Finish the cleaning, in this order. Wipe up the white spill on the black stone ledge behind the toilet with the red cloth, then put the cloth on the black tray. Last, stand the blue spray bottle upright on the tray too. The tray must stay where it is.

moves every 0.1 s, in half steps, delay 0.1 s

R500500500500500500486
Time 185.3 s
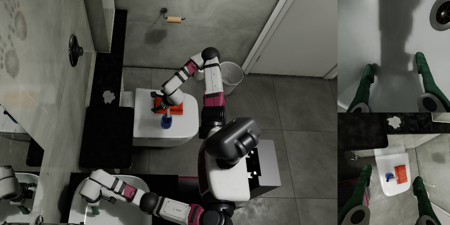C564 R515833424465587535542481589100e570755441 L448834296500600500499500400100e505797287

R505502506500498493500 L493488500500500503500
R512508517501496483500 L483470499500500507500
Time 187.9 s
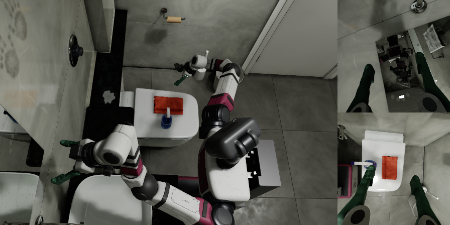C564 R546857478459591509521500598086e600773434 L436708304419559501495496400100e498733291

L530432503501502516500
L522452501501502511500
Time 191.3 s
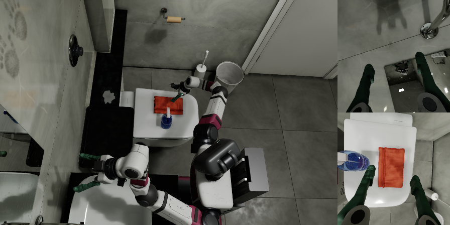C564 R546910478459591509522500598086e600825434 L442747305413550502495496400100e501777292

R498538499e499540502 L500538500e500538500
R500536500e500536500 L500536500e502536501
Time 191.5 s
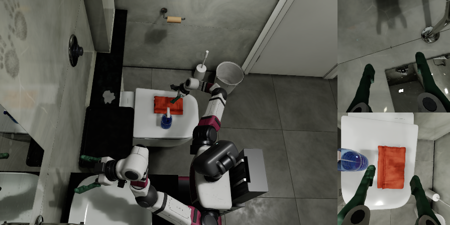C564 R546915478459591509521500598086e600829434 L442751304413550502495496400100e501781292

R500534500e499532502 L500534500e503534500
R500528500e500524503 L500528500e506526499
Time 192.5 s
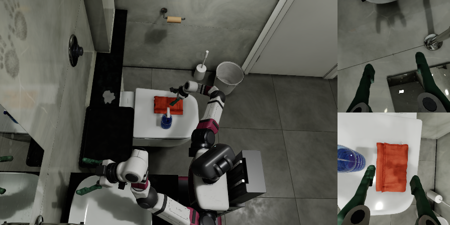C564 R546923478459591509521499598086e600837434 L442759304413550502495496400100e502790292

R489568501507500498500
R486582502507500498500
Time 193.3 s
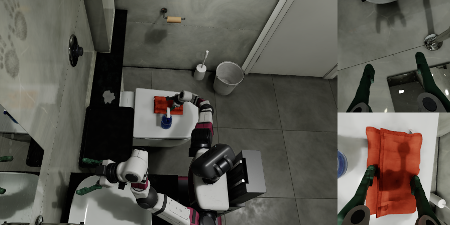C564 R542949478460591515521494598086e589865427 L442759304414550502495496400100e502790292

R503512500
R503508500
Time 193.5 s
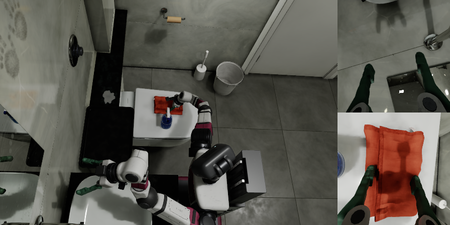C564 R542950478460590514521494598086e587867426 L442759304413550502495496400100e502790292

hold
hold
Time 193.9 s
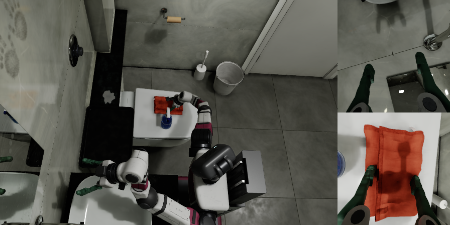C564 R542950478460591514521494598086e587867426 L442759304413550502495496400100e502790292

R500514500503500500490
R500514500503500500490
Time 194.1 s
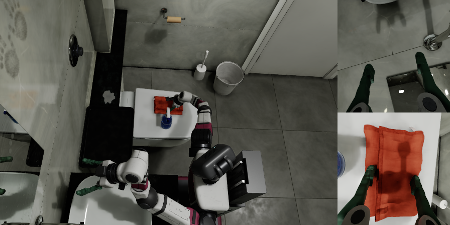C564 R542950478460590514521494598086e586867426 L442759304413550502495496400100e502790292

R500514500504500498490
hold
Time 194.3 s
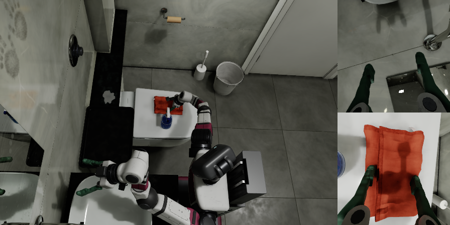C564 R542950478460590514521495598085e586868426 L442759304413550503495496400100e502790292

R500514503504500498490
R501514506504500498490
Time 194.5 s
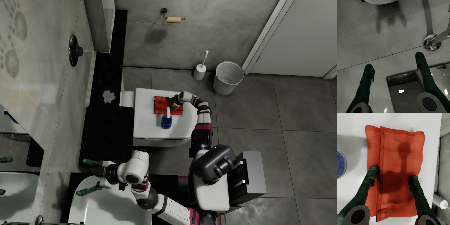C564 R542950477460591513521495598077e586868426 L442759303413550503495496400100e502790292

R502514504504500498490
R502514504506500499490
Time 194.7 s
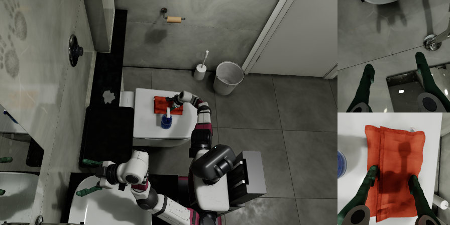C564 R542950477460591513521495598077e586868426 L442759303413550503495496400100e502790292

R501514506506500499490
R502514504504502498490
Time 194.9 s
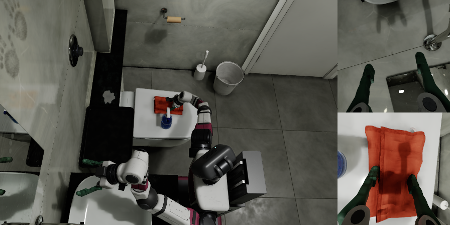C564 R542950477459590513521495598067e586868426 L442759303413550503495496400100e502790292

R502516504504502498490
R501516506504500498490
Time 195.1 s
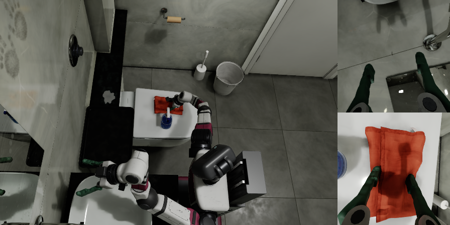C564 R542950477460590513522495598059e586868426 L442759303413550503495496400100e502790292

R502514504504500498490
R502516504504500498490
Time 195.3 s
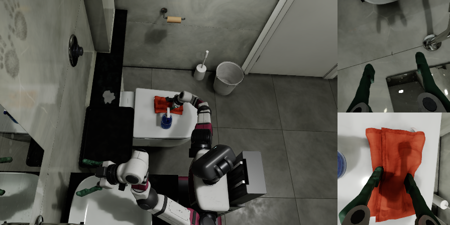C564 R542950477460590514521495598051e586868426 L442759303413550503495496400100e502790292

R502516504504500498490
R502514504504500498490
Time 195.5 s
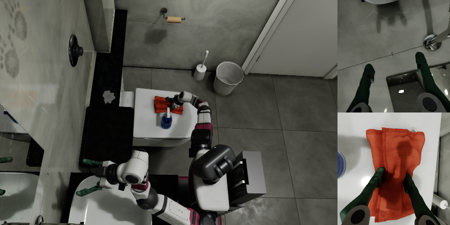C564 R542950478460590514521495598043e586868426 L442759303413550503495496400100e502790292

R502514504503500500490
R503514502503500500490
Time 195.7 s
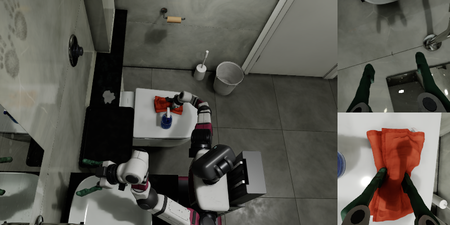C564 R542950478460590514521494598034e586868426 L442759304413550503495496400100e502790292

R502514501501500498490
R502514501501500498490
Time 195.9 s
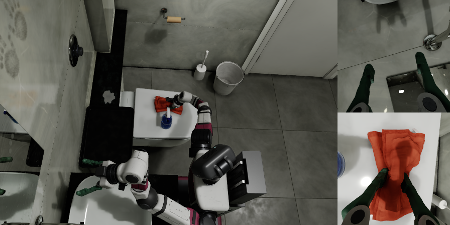C564 R542950478460590515521494598028e586868426 L442759304413550503495496400100e502790292

R502514501501500498490
R502514501501502498490
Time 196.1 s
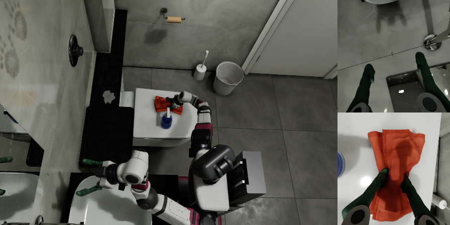C564 R542950478460590514521494598026e586868426 L442759304413550503495496400100e502790292

R503510502501502498490
R503498502
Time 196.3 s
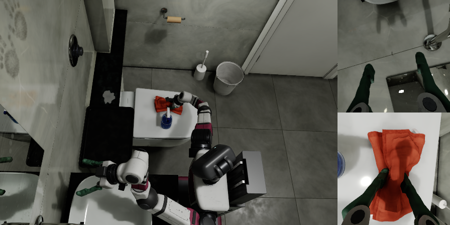C564 R542950478460590515521493598026e586868426 L442759304413550503495496400100e502790292

R500480503
R493458502
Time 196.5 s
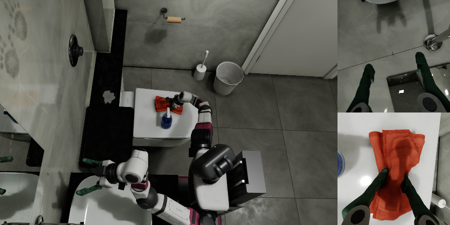C564 R542950478461591515521493597025e587867426 L442759304414550502495496400100e502790292

R486444499
R477442497
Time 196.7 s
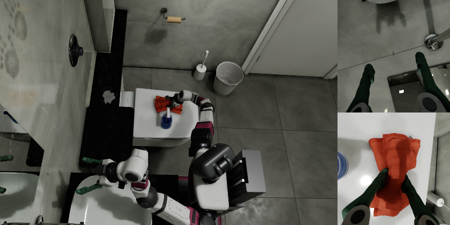C564 R541944478461591515521493597025e590863428 L442759305413550502495496400100e502790292

R470448497
R473462499
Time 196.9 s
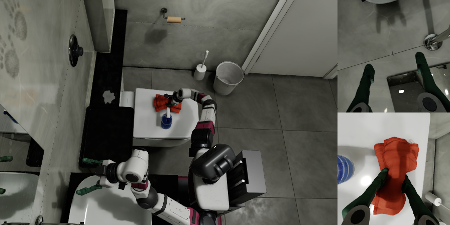C564 R539938478461591515521493597025e592857431 L442759304413550502495496400100e502790292

R482474501
R490486500
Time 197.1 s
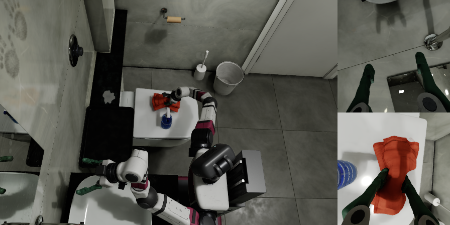C564 R536934478461591515521493597025e592853432 L442759304413550502495496400100e502790292

hold
hold
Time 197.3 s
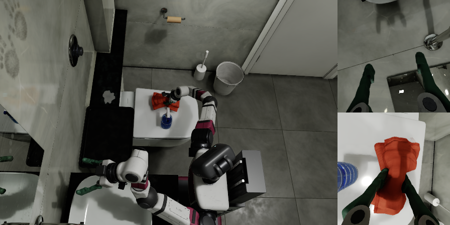C564 R535933478461591515521493597025e592852433 L442759304413550502495496400100e502790292

hold
hold
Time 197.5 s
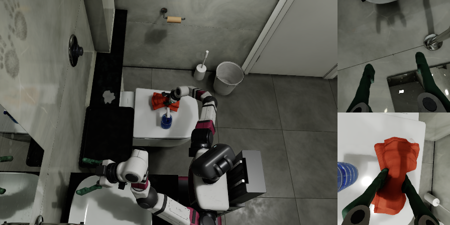C564 R535933478461591515521493597025e592852433 L442759304413550502495496400100e502790292

hold
R490480500
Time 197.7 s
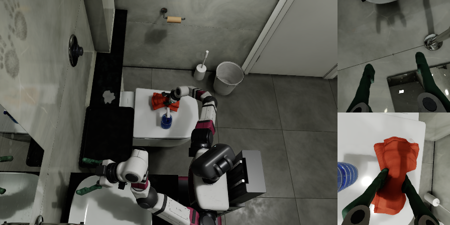C564 R535933478461591515521493597025e592852433 L442759304413550502495496400100e502790292

R478458496
R464436490496500499500
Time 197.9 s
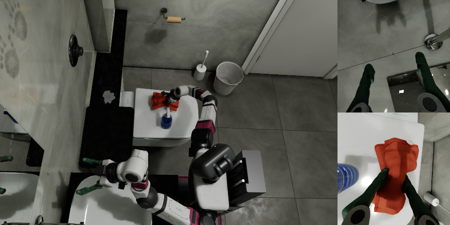C564 R533930478460591515521493597025e592850434 L442759305413550502495496400100e502790292

R455420486492498494500
R451414485483492482500
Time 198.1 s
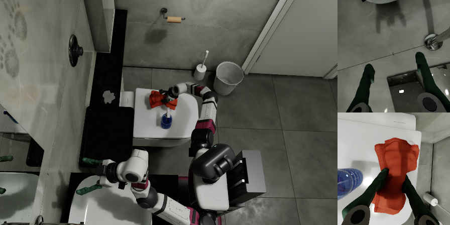C564 R529923477461591513521495598025e591844436 L442759305413550502495496400100e502790292

R452414484477486470500
R453408486482490471500
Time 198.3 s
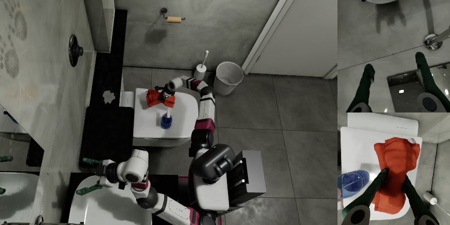C564 R523913475469595506517500599025e585836439 L442759304413550502495496400100e502790292

R451406488487496477500
R450404487492498484500
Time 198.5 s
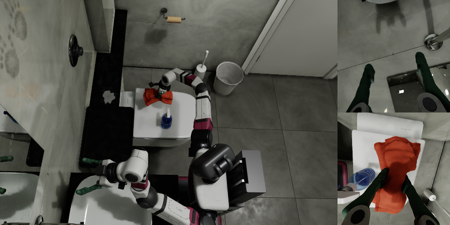C564 R518903474479598500514503599025e577831441 L442759305414550502495496400100e502790292

R448404485499500489500
R443410486504502495500
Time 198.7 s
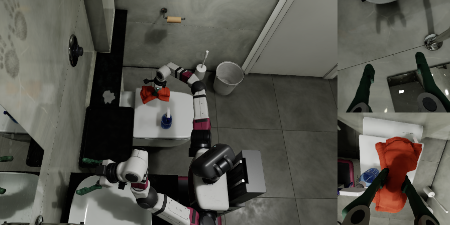C564 R512892472484599498514504599025e571828442 L442759304413550502495496400100e502790292

R434418485506502502500
R422428483508504509500
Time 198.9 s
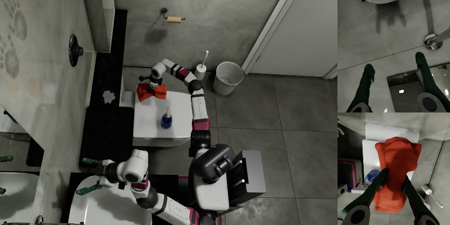C564 R506882471486599500516502599025e566824442 L442759304413550502495496400100e502790292

R412436483509504517500
R403450481509504522500
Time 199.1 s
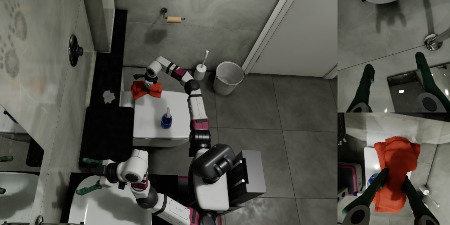C564 R497875469482598504517499598025e561824441 L442759304413550502495496400100e502790292

R396462481510506523500
R391476482509508524500
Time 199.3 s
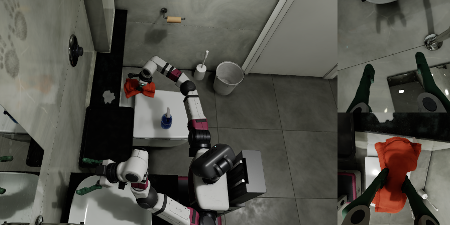C564 R486870467474596508519497598025e556826441 L442759304413550502495496400100e502790292

R389488481509508524500
R389496481512512527500
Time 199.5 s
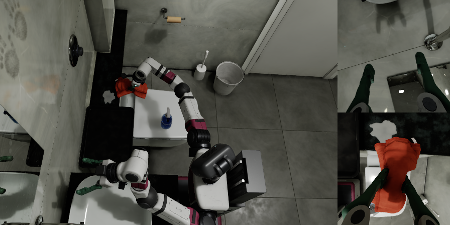C564 R474868465466593511522496597025e548830439 L442759304413550502495496400100e502790292

R388502482517518528500
R392512483513514523500
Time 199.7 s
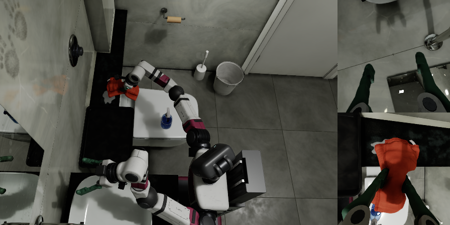C564 R461868463458589517527494596025e541834437 L442759304413550502495496400100e502790292

R399522483508510516500
R423544486506506509500
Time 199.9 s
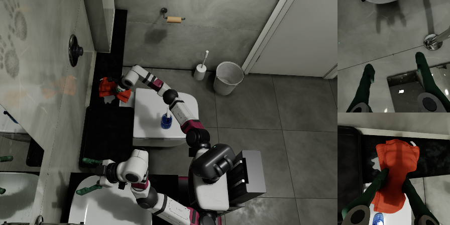C564 R450869461453585522532492595025e533837433 L442759304413550502495496400100e502790292

R450560492
R476558499
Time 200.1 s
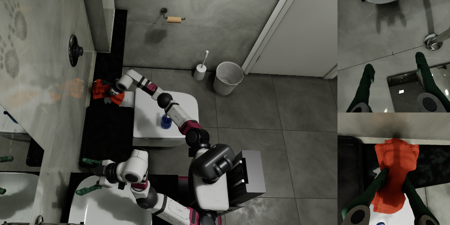C564 R442875459452584524533492594025e526839428 L442759304414550502495496400100e502790292

R493548502
R506538499
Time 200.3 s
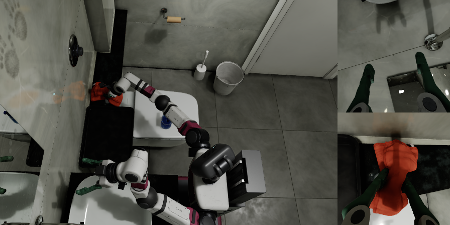C564 R440881459451584525533492594025e523842426 L442759304414550502495496400100e502790292

R508528496500502500500
R515518497498502496500
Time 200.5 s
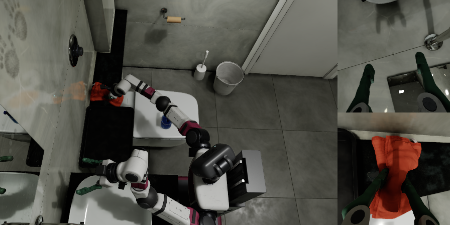C564 R441884459451584525533491594025e523844425 L442759305413550502495496400100e502790292

R520508503
R512506517500502500500
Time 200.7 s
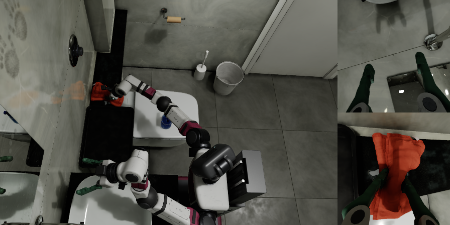C564 R442885458452584525533492594025e525845426 L442759304413550502495496400100e502790292

R497506530502502504500
R479506524504502508500
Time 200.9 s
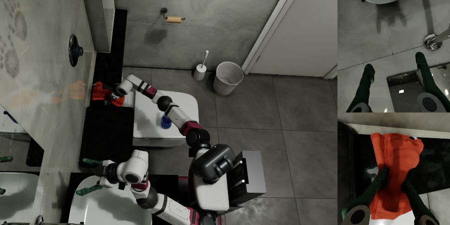C564 R443885460451584525533492594025e526845427 L442759304413550502495496400100e502790292

R468506508504502508500
R469504488
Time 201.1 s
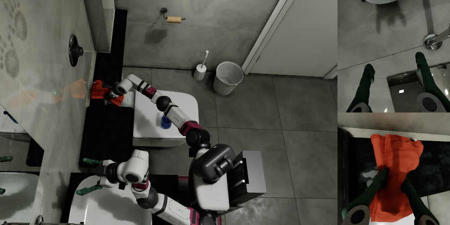C564 R440885462449582526534492594025e524844426 L442759304413550502495496400100e502790292

R478506473
R492506464498502496500
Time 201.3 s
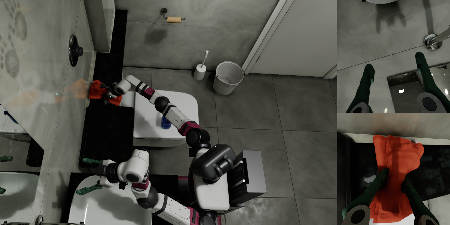C564 R437885461448581526534491594025e522843424 L442759304413550502495496400100e502790292

R508506463496502492500
R517508468496500489500
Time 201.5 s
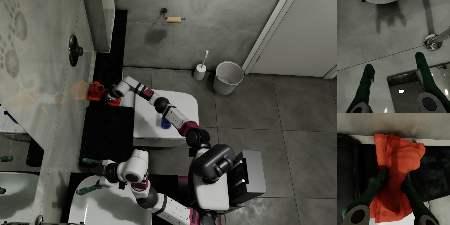C564 R437885457449582526534491594025e522845424 L442759304413550502495496400100e502790292

R524508475494500491500 L499500502
R520506487495502494500
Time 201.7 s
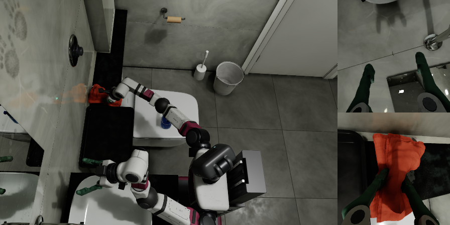C564 R439885453452584525533491594025e522846424 L442759304413550502495496400100e502790292

hold
R503506500
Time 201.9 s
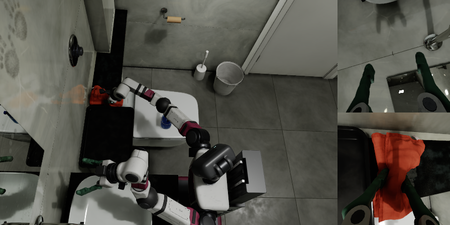C564 R440885452453585524533492594025e524847425 L442759304413550502495496400100e502790292

L500500500
hold
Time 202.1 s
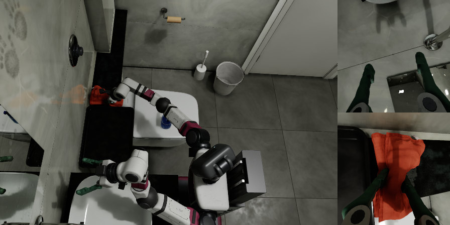C564 R440885452453585524533492594025e524847425 L442759304413550502495496400100e502790292

hold
hold
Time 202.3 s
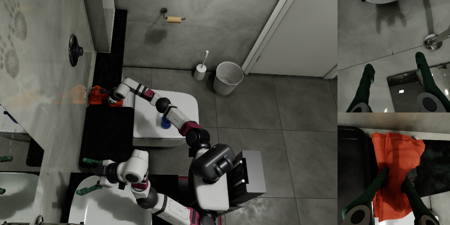C564 R440885452453585524533492594025e524847425 L442759304413550502495496400100e502790292

hold
R520510503498502493500
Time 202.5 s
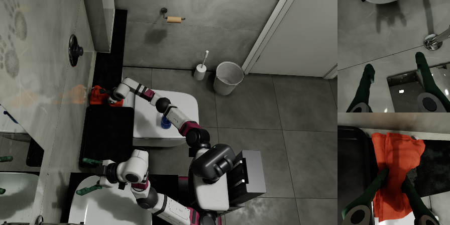C564 R440885452453585524533492594025e524847425 L442759304413550502495496400100e502790292

R538512509496502492500
R542512524
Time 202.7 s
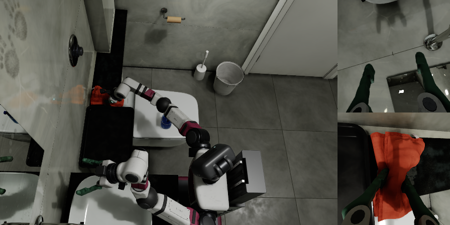C564 R443885452455586523533492594025e524847425 L442759304414550502495496400100e502790292

R534514541
R518514552500502500500
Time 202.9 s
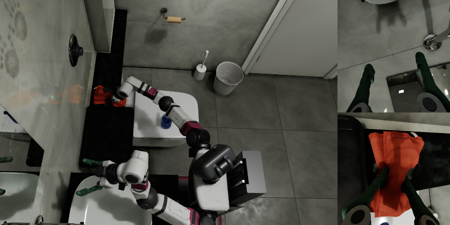C564 R446885455455586522533493594025e528847427 L442759304413550502495496400100e502790292

R503512558505502504500
R483512555508502509500
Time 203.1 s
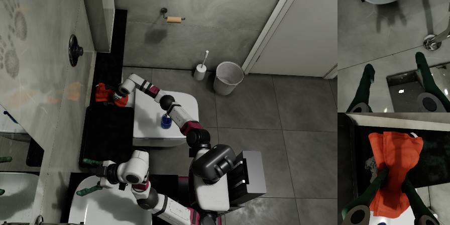C564 R448885460454586522533493594025e529845429 L443759304413550503495496400100e502790292

R466512547509502512500
R455512529509502512500
